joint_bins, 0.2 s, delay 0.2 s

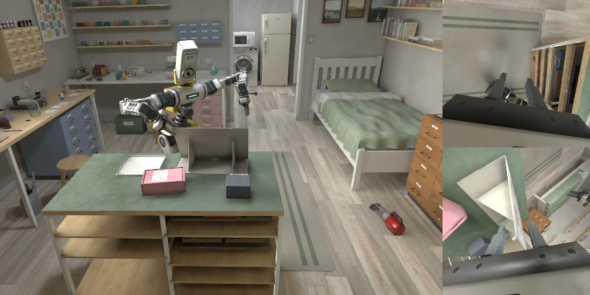R joints 126 77 -117 72 -39 90 -32, 448 -413 1070, 22 70 -68, -57 66 50, 44. L joints 132 76 -124 131 -90 80 -97, 368 292 961, 26 0 -97, 49 -86 13, 41. Torso joints 359. Base. Camera 1790 -1335 1704, -66 62 -42, 70 72 -3

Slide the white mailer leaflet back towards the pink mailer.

132 123 132 108 127 145 124 111 128 128 128 128 128 128 128 95 128 128 128 128
